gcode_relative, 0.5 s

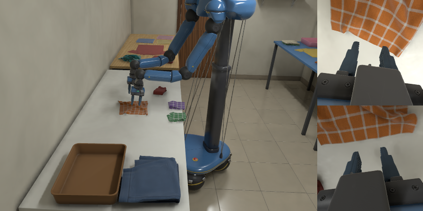R 597 -33 83, 10 0 -99, 99 -1 10, 40. L 599 172 82, 16 0 -99, -99 6 -16, 43. Base. Camera 825 1898 950, -20 -87 -45, -98 21 2

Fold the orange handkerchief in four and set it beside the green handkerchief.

T1 G91 G1 X3.5 Y24.3 Z-47.5 A0.0 B5.1 C-1.1 S40.3
T2 G91 G1 X11.1 Y-3.2 Z-48.2 A0.2 B8.0 C-10.5 S43.0
